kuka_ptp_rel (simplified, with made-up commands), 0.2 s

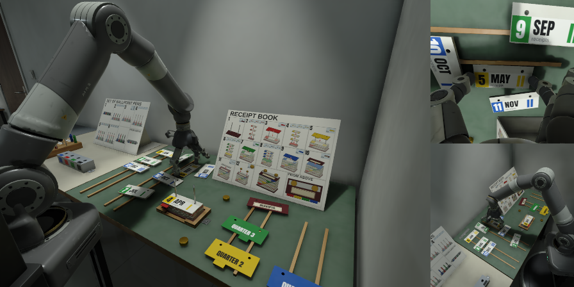R joints 38 32 16 101 -26 55 -2, 562 -238 25, 2 -1 -100, 87 -49 2, 109, tips 0 -68 176, 30 123 158, 0 65 178, -30 119 162. Torso joints 624. Base. Camera -286 -435 449, 93 7 -35, 7 -100 -3

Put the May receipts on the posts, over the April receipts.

GRIP(99.0)
SET_middle({middle_x 0.0, middle_y -13.4, middle_z -0.1})
